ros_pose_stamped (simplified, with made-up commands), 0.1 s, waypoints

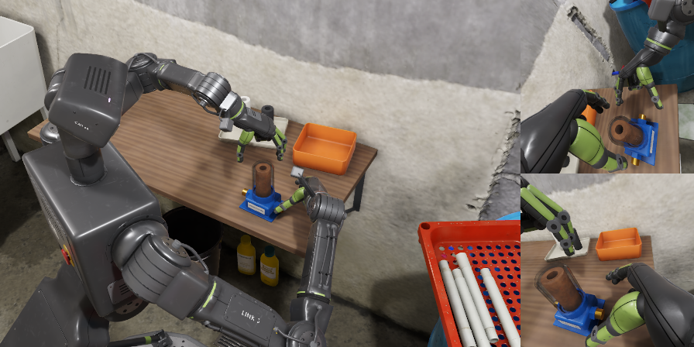R 482 -44 79, -26 68 -69, 93 36 0, 96, tips 15 -8 124, 23 102 125, 6 103 125, -10 40 66, -21 39 60. L 446 38 177, 0 0 -100, -89 46 1, 83, tips 15 3 124, 24 -96 126, 6 -96 125, -10 -40 67, -21 -39 59. Base. Camera -158 -826 1063, 43 61 -67, 81 -58 -1
right_pose: {position: {x: 0.4815, y: -0.0437, z: 0.0794}, orientation: {x: -0.519, y: -0.757, z: -0.225, w: 0.326}}
right_gripper: {position: 0.0957}
right_thumb: {thumb_x: 0.0151, thumb_y: -0.0084, thumb_z: 0.1242}
right_index: {index_x: 0.0232, index_y: 0.1020, index_z: 0.1255}
right_middle: {middle_x: 0.0060, middle_y: 0.1025, middle_z: 0.1253}
right_ring: {ring_x: -0.0100, ring_y: 0.0400, ring_z: 0.0662}
right_little: {little_x: -0.0213, little_y: 0.0391, little_z: 0.0595}
left_pose: {position: {x: 0.4463, y: 0.0376, z: 0.1774}, orientation: {x: 0.520, y: -0.854, z: -0.003, w: 0.000}}
left_gripper: {position: 0.0835}
left_thumb: {thumb_x: 0.0152, thumb_y: 0.0026, thumb_z: 0.1245}
left_index: {index_x: 0.0239, index_y: -0.0959, index_z: 0.1255}
left_middle: {middle_x: 0.0060, middle_y: -0.0959, middle_z: 0.1253}
left_ring: {ring_x: -0.0098, ring_y: -0.0403, ring_z: 0.0666}
left_little: {little_x: -0.0213, little_y: -0.0392, little_z: 0.0595}
base: {forward: 0.0000, left: 0.0000, turn_left: 0.000}

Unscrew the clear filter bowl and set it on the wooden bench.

right_pose: {position: {x: 0.4778, y: -0.0387, z: 0.0734}, orientation: {x: -0.523, y: -0.754, z: -0.225, w: 0.326}}
right_gripper: {position: 0.0904}
right_thumb: {thumb_x: 0.0152, thumb_y: -0.0044, thumb_z: 0.1242}
right_index: {index_x: 0.0232, index_y: 0.0980, index_z: 0.1255}
right_middle: {middle_x: 0.0060, middle_y: 0.0975, middle_z: 0.1253}
right_ring: {ring_x: -0.0104, ring_y: 0.0403, ring_z: 0.0660}
right_little: {little_x: -0.0211, little_y: 0.0389, little_z: 0.0593}
left_pose: {position: {x: 0.4504, y: 0.0346, z: 0.1674}, orientation: {x: 0.486, y: -0.874, z: -0.004, w: 0.001}}
left_gripper: {position: 0.0781}
left_thumb: {thumb_x: 0.0152, thumb_y: -0.0014, thumb_z: 0.1245}
left_index: {index_x: 0.0239, index_y: -0.0919, index_z: 0.1255}
left_middle: {middle_x: 0.0060, middle_y: -0.0909, middle_z: 0.1253}
left_ring: {ring_x: -0.0098, ring_y: -0.0394, ring_z: 0.0661}
left_little: {little_x: -0.0210, little_y: -0.0389, little_z: 0.0593}
base: {forward: 0.0001, left: -0.0001, turn_left: 0.000}
